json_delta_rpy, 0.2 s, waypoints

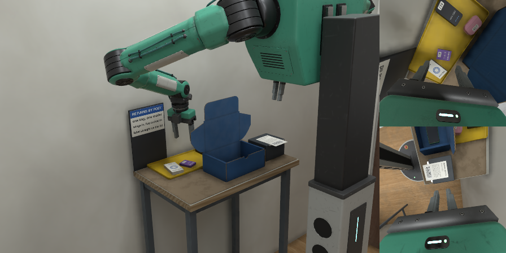R 384 -276 249, -1 21 -98, 100 0 -1, 18. L 530 128 135, 3 -11 -99, -94 -33 0, 68. Base. Camera -746 1044 699, 76 -57 -32, -61 -79 -4

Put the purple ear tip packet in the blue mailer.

{"right": {"position": {"x": 0.1, "y": 0.1, "z": -0.1}, "rotation": {"roll": 0.0, "pitch": 0.1, "yaw": 0.0}}, "left": {"position": {"x": -0.6, "y": -0.9, "z": -44.8}, "rotation": {"roll": 0.0, "pitch": -0.3, "yaw": 0.0}}, "base": {"forward": 0.1, "left": 0.0, "turn_left": 0.0}}
